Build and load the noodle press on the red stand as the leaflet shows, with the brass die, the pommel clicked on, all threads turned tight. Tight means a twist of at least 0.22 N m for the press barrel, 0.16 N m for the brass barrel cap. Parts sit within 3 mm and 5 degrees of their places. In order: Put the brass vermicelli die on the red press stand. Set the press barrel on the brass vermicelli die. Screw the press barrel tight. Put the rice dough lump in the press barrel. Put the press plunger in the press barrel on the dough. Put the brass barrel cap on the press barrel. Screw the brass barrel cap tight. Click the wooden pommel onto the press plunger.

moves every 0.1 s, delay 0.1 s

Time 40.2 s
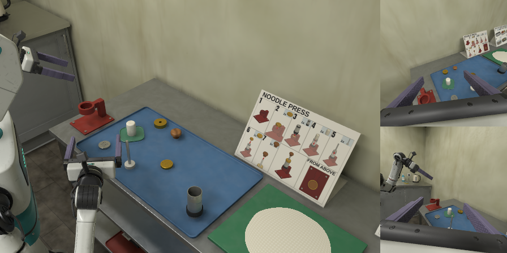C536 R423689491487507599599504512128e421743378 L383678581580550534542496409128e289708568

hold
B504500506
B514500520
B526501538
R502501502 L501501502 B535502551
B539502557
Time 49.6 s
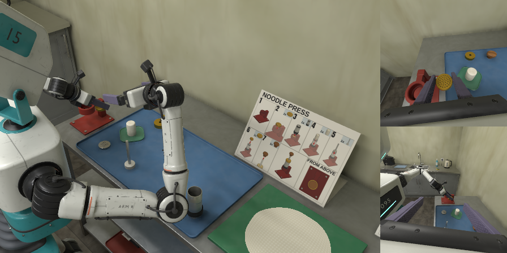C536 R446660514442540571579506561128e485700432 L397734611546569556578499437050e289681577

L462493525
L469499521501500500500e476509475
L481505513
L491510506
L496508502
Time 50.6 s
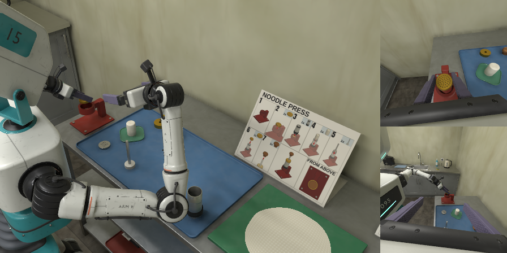C536 R446660514442540571579506561128e485700432 L381736622547568557577500436050e276685565

L502507499
L500508500
L499508500
L500508499
L500507500
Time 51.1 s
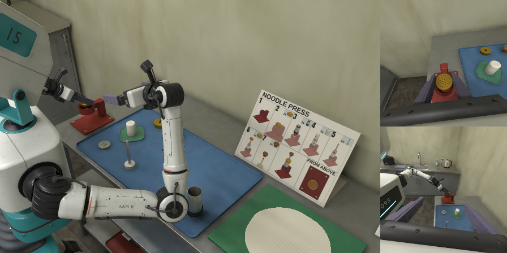C536 R446660513442540571579506561128e485700432 L381740622547568556576500435050e277684566

L500505500500500500514
L500502500
hold
hold
hold
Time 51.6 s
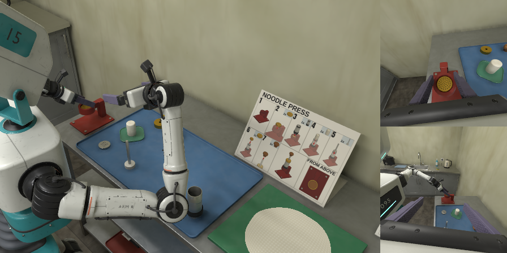C536 R446660513442540571579506561128e485700432 L381741622547568556576500435064e277684566

hold
hold
L503493496500502500500
L508486490500504500500
L520486481499508500500
L532490473499511499500
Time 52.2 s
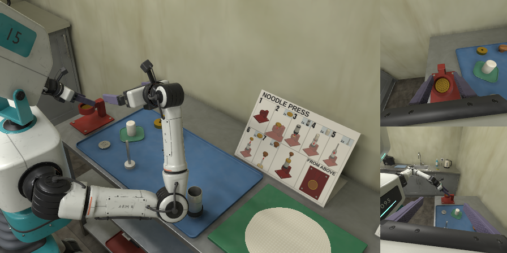C536 R446660513442540571579506561128e485700432 L385737617551568553572500430064e278684567

L540494467499512500500
L543496464499512500500
L544497463498511500500
L544497463498511500510
L543498462499511500500
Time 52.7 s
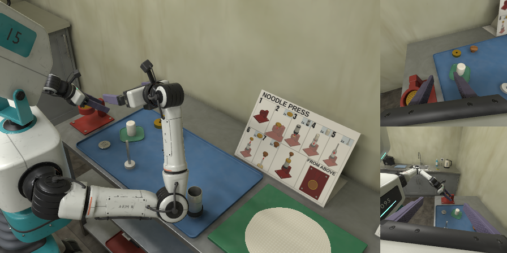C536 R446660513442540571579506561128e485700432 L409734598561569539555498417064e293681580

Re500500500 L542498461499511499500e539491521
L541497460499512499500
L541497460500512499500
L539498459500512499500
L538497458500512498500e546493509
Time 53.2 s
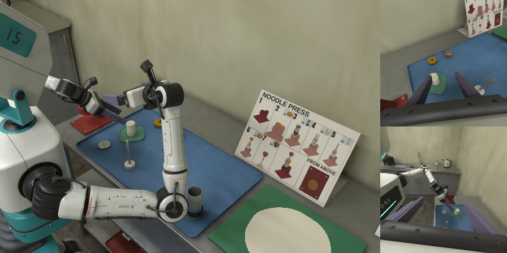C536 R446660513442540571579506561128e485700432 L431733576569569524536497407074e317677590

L537496457500512498500
L536496456500512498500
L535497455500512498500e546498501
L535497455500511497500e546497498
L534496454500511497500e544499496
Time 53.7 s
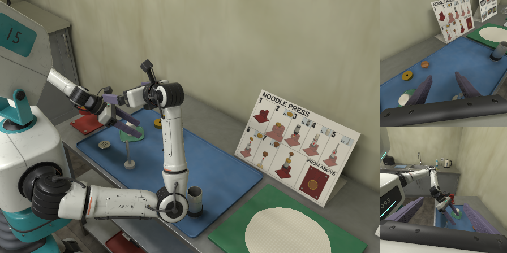C536 R446660513442540571579505561128e485700432 L451731551575566509514496401074e343674591

L533496454501511497500e545500492
L533495454501511497500e542500491
L532496453500511497500e543502486
L532495453500511497500e539502486
L532495453500510496500e540503482
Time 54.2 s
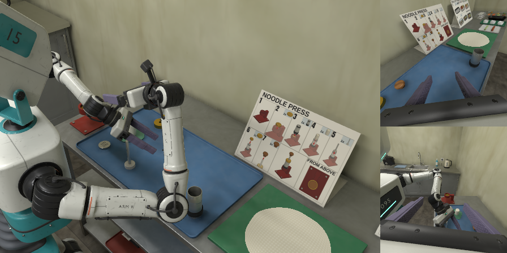C536 R446660513442540571579506561128e485700432 L469729526578562493494497400074e367674585

L532496454500510496500e538503480
L532496454500510497500e535502479
L531496454500510497500e534503476
L531496453500509496500e532504475
L531497454500509496500e531504472
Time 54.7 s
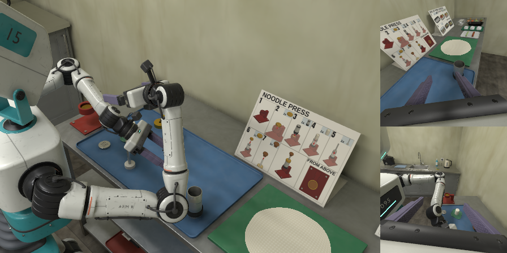C536 R446660514442540571579506561128e485700431 L487727499579558479475499403074e387676571

L530500457500509496500e528505471
L527504464499509497500e523508474
L522507472499507497500e517508479
L514511483500505498500e511510486
L508513492500503499500e506511493
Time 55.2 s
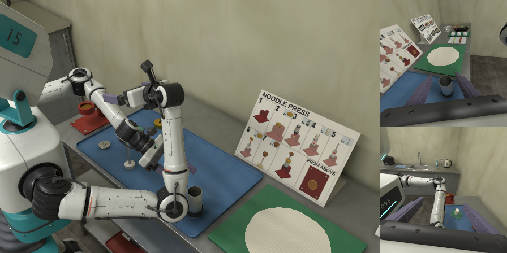C536 R446660513442540571579506561128e485700432 L500730481578554468462500408074e399679558

L504508498
hold
hold
hold
L503509500
L507518499
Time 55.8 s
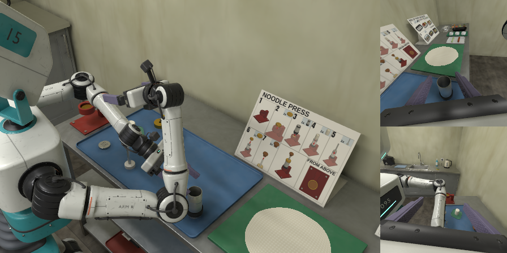C536 R446660513442540571579506561128e485700432 L501732480578553467461500408074e399682557

L509523498
L508524498
L507522498e503515492
L506518497e503512492
L504513498e502507495
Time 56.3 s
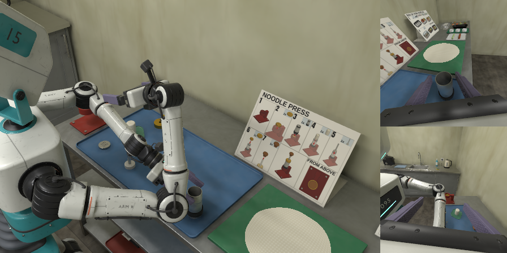C536 R446660514442540571579506561128e485700431 L505745479578554467461500408074e401691553

L502509499
L502504500
hold
hold
L500500500500500500467
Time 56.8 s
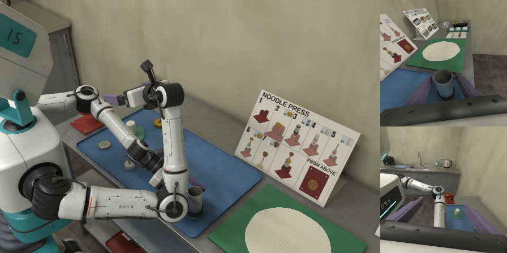C536 R446660513442540571579506561128e485700432 L506748479578553467461500408074e402692552

hold
hold
hold
hold
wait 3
L500490500
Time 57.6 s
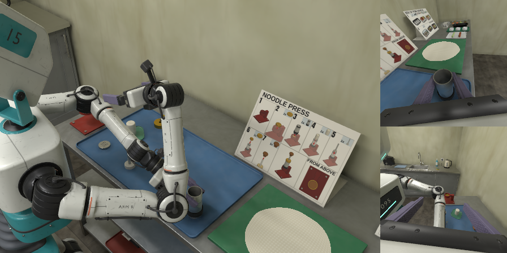C536 R446660513442540571579506561128e485700432 L506748479578553467461500408051e402692552

L500480500
L500471500
L500469500
L500479500
hold
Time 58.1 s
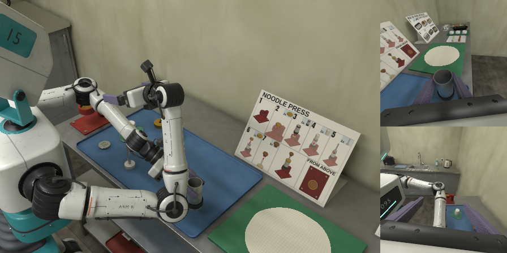C536 R446660513442540571579506561128e485700432 L506735479578554467461500408051e402683553

L500499500
hold
B500500501
B500500509
B500500523
R499500501 L499500501 B501500540
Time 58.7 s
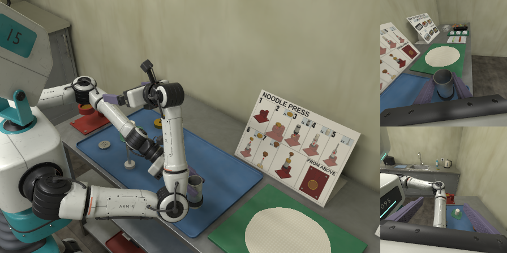C536 R445660515441540570578506562128e486700436 L506735482578554468463500407051e399683554

L499500502e500496500 B502500553
R499500502500499499500 B503500562
B503500567
B502500566
B502500561
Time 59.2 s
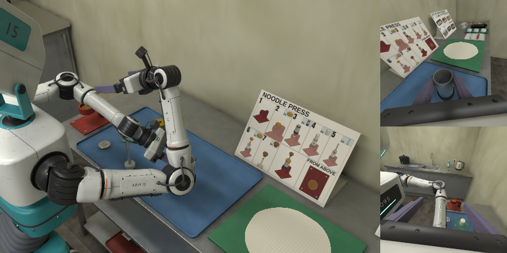C536 R431660533427540555562505579128e488700465 L498736514583553486484500401051e377682561

L500498500 B502500551
L500499500 B501500538
R501500499 B501500523
L501499498
R501500499500501500500
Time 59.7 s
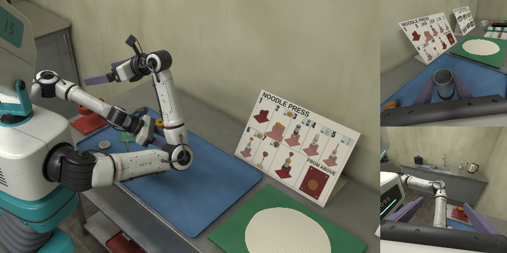C536 R420660543419540543549505587128e487700482 L489735534585553499499500400051e364682563

hold
hold
hold
hold
hold
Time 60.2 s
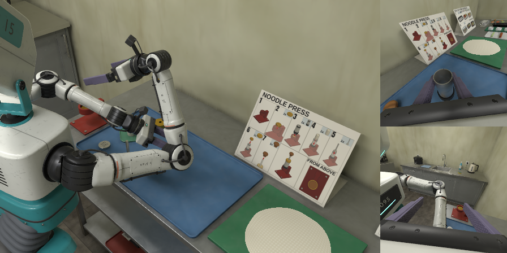C536 R420660542420540544550505586128e487700481 L490735533584553499499500400051e365682562

R501494498499499500500 L492498508500498500500
R501487496499498501500 L482496516500495500500
R501484495498497501500 L472494525500493500500
R502483495498497501500 L465493532500491500500e468498519
R502485496499498501500 L461492536500490501500e464495519
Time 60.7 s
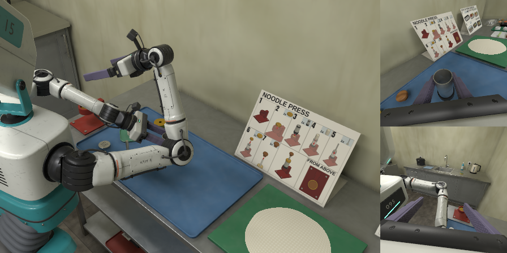C536 R421653540418540540547508588128e487694483 L478733544584554508509500400051e354683569

R501489497499499501500 L458492537500489501500e463495517
R500494498 L457493538500489500500e461496515
R499498499500499500500 L458492538500489500500e459497513
L457493538500488500500e460497510
L456494538500488500500e462494507
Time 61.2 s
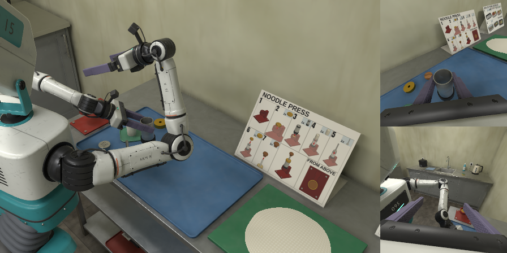C536 R421650540417540538545509589128e487692484 L455729564580554525530500405051e333681577

L456494538500488500500
L456493538500488501500
L456493537500487501500e462497501
L455494537500487500500e462496498
L455493536500488500500e461495496
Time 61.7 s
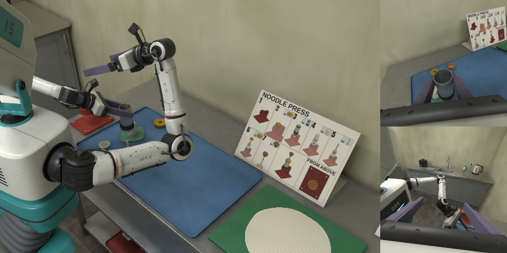C536 R421650539417540538545509589128e487692484 L431726585572554543551499414051e311679578

L455492536501488500500e463496494
R500500500 L455491536501488500500e464494492
L455491536500488500500e464495490
L454490535500488500500e465495488
L454489534500488500500e466496487
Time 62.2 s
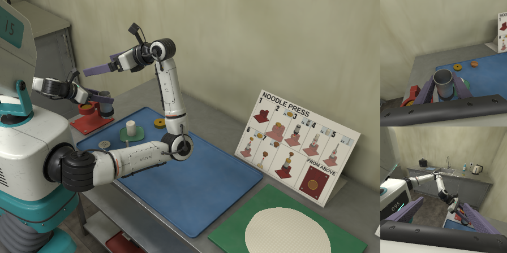C536 R421650540417540538545509589128e487692484 L405721605561554558569500428051e290677574

L455489533500489500500e470497486
L457491532501489500500e473497486
L462496529501490500500
L469499524500491500500
L480505515500493500500
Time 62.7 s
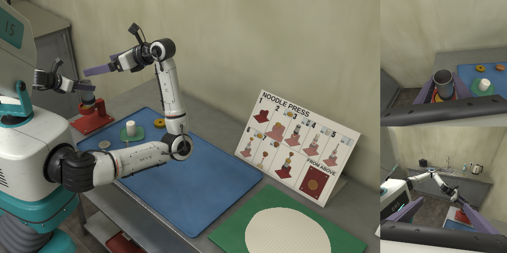C536 R421650540417540538545509589128e487692484 L384718621549553569582500442051e276676567

L490510507500496500500
L497507502
L499502501500499500500
hold
hold
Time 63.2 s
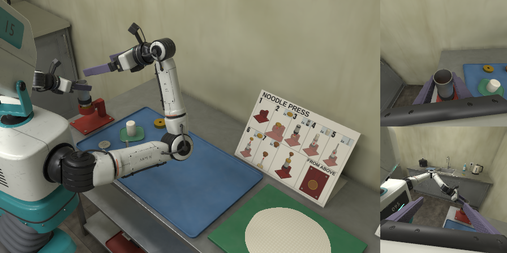C536 R421650540417540538545509589128e487692484 L381721623546553571584500446051e276677566

hold
L501502499
L501504499
L500505500
L500505500
L500506500
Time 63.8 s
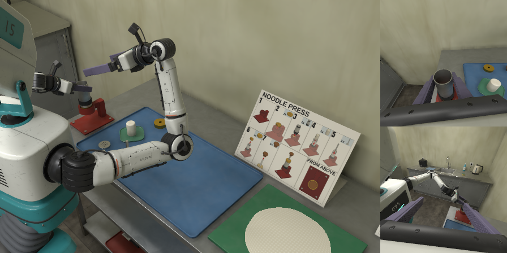C536 R421650540417540538545509589128e487692484 L381723623546553571584500446051e276678567

L500506499500500500513
hold
hold
L500500500
hold
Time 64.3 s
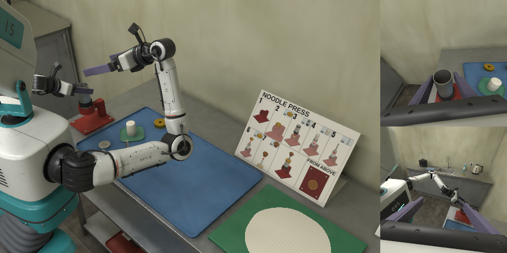C536 R421650540417540538545509589128e487692484 L381724623546553571584500446064e276679567

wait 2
L500501500496500503500
L500502500491500506500
L500501499488500508500e511483506
L498502498486500510500
L498502498485500510500
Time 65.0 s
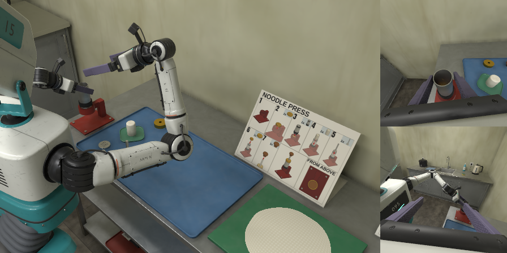C536 R421650540417540538545509589128e487692484 L381725623540567563584500446064e281673569

L499502498485500510500
L499501498485500509500
L499500497485500509500
L498501497485500510500
L498501497485500510500
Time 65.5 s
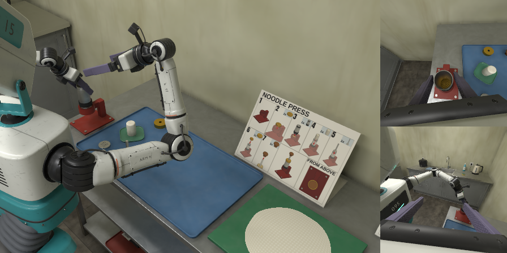C536 R421650540417540538545509589128e487692484 L380725622526588540584500445064e292668573

L499500497485500510500
L498499497486500510500
L498499497486500509500
L498499497486499509500
L498499497487499509500
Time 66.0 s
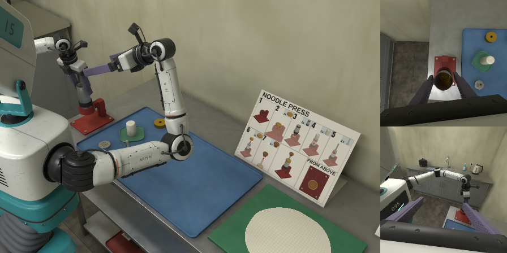C536 R421650540417540538545509589128e487692484 L379725620509599513584500445064e308665577

L499499498489497508500
L499500499493481504500
L499500499498464501500
L499500500501456500500
R500500500 L500500500501455500500e499494499
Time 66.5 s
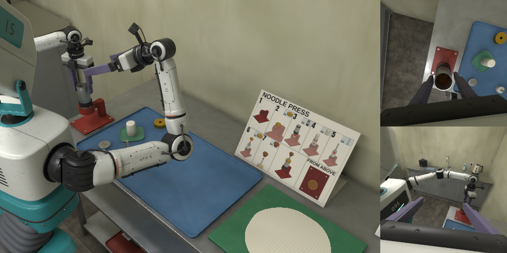C536 R421650540417540538545509589128e487692484 L379725619500600500598500480064e317664577

L501500501500455500500
L501500501500455500500
L500500500500455500500
L500500499500458500500
L500500500500474500500
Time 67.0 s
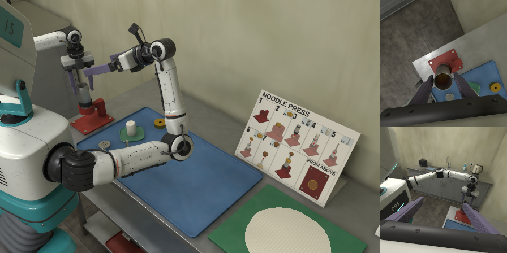C536 R421650540417540538545509589128e487692484 L379725619500600500580500561064e317662577

hold
L500500500500499500500
L500500500500500500476
hold
L500500500
hold
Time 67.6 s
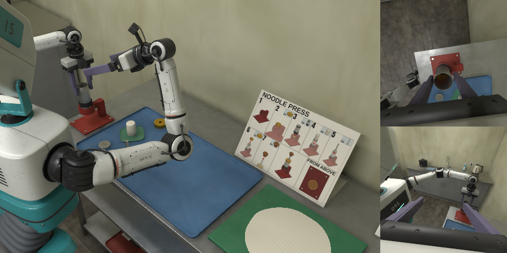C536 R421650540417540538545509589128e487692484 L379725619500600500569500572064e317662577

hold
hold
L500500500500504500500
L500500500500523500500
L500500500500544500500
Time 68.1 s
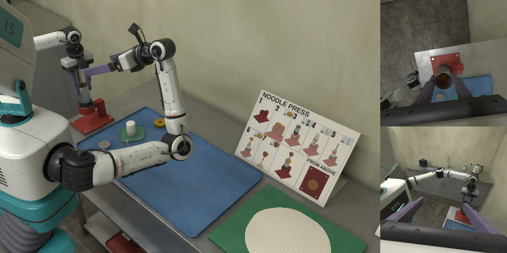C536 R421650540417540538545509589128e487692484 L379725619500600500574500567050e317663577

L500500500500553500500
L500500501500555500500
L501500501500555500500
L501500501500555500500
L501500501500555500500
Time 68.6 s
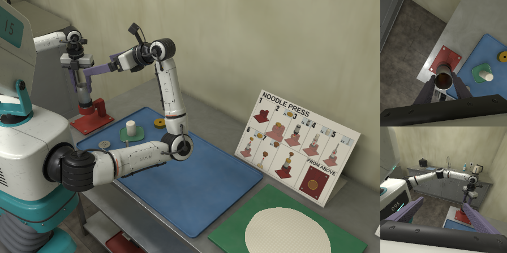C536 R421650540417540538545509589128e487692484 L378725619500600500596500473050e317665577

L501500500500555500500e500499500
L501500500500554500500
L501500500500554500500
L501500500500555500500
L501500500500555500500
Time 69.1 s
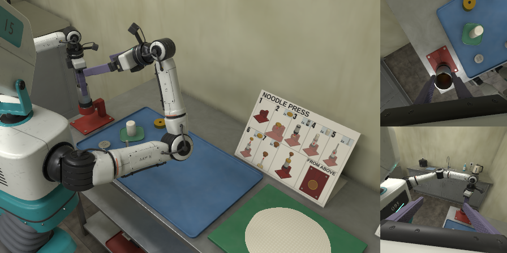C536 R421650540417540538545509589128e487692484 L378725619500600500525500403050e316665577

L501500500500555500500
L501500500500555500500
L501500500500555500500
L501500500500555500500
L501500500500555501500
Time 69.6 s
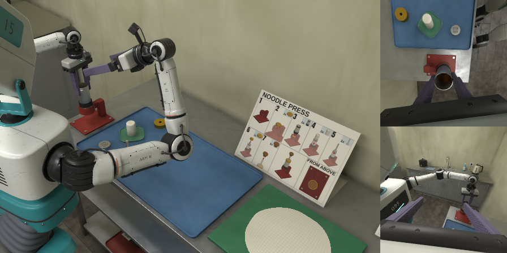C536 R421650540417540538545509589128e487692484 L378725619500600500429500430050e316667578

L501500499500555501500
L501500499500555500500
L501500499500551501513e501497499
L501500499500532501500
hold
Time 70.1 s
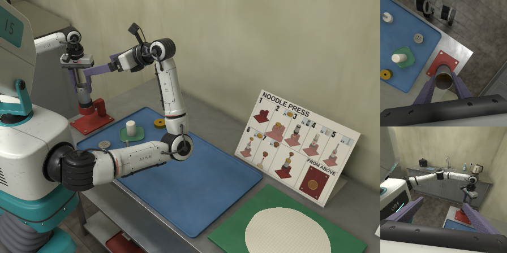C536 R421650540417540538545509589128e487692484 L379725619500600500402500520050e316667578

hold
L500500500
hold
L499500500500496500500
L500500500500477500500
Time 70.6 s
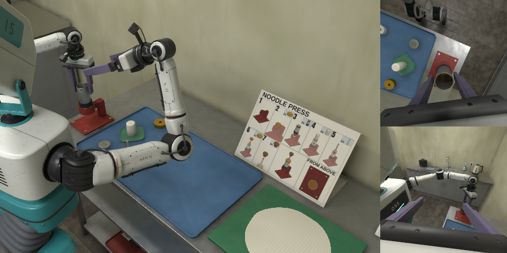C536 R421650540417540538545509589128e487692484 L379726619500600500403500523063e317667578

L500500500500456500500
L500500500500447500500
L500500500500445500500
L500500500500445500500
L500500500500445500500
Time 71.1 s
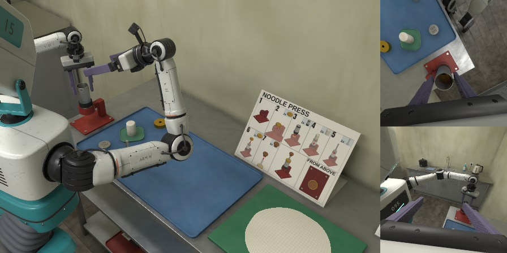C536 R421650540417540538545509589128e487692484 L379725619500600500419500441063e317667578

L500500500500445500500
L500500500501446500500
L500500500501446500500
L500500500500445500500e498495498
L500500500500445499500
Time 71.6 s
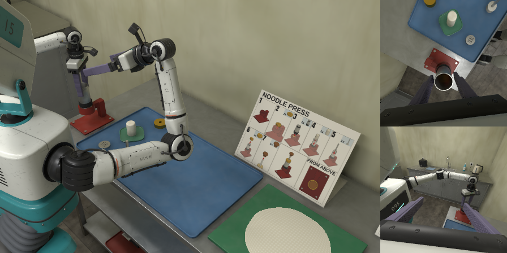C536 R421650540417540538545509589128e487692484 L379725619500600500510500401063e317665577

L500500500500445500500
L500500500500445500500
L500500500500445500500
L500500500500446500500
L500500500500446500500
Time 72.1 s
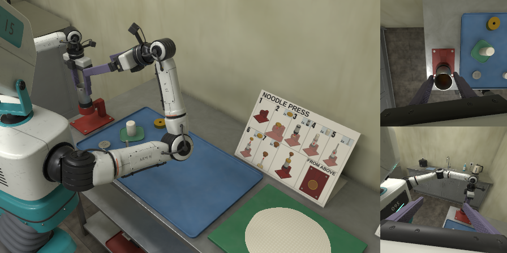C536 R421650540417540538545509589128e487692484 L379725619500600500591500459063e317664577

L500500500500445500500
L500500500500445500500
L500500500500445500500e501494499
L500500500500449501500
L500499500500469501500
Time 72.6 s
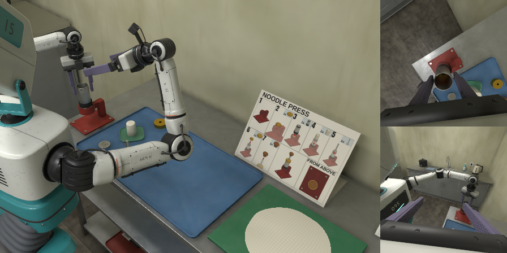C536 R421650540417540538545509589128e487692484 L379726619500600500582500558063e317662577

L500500500500489500500
L500500500
hold
L500500500500501500477
hold
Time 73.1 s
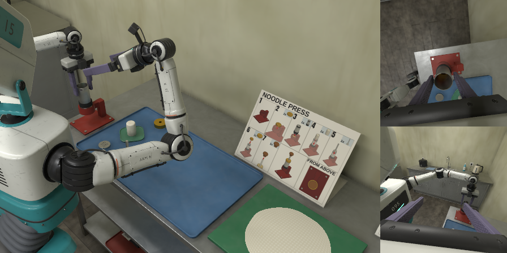C536 R421650540417540538545509589128e487692484 L379725619500600500569500572063e317662577

hold
hold
hold
hold
L501500500500504500500
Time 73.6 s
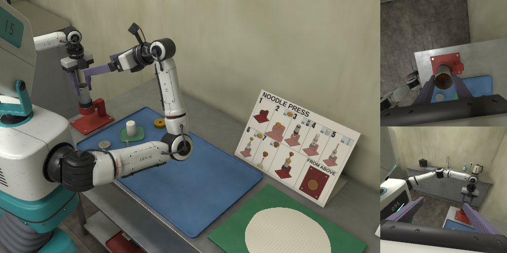C536 R421650540417540538545509589128e487692484 L379725619500600500570500572051e317662577

L501500500500523500500
L500500500500543500500
L500500500500553500500
L501500500500555500500
L501500500500555500500
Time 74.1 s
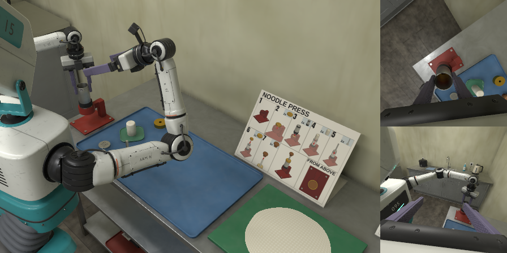C536 R421650540417540538545509589128e487692484 L379726619500600500599500514051e317664577

L501500500500555500500
L501500500500555500500
L501500500500555500500
L501500500500555500500
L501500500500555500500e500499500
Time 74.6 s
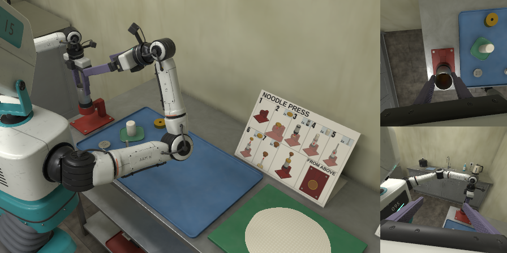C536 R421650540417540538545509589128e487692484 L378726619500600500562500421051e316666577

L501500500499555500500
L501500500499554500500
L501500500500554500500
L501500500500555500500
L501500500500555500500
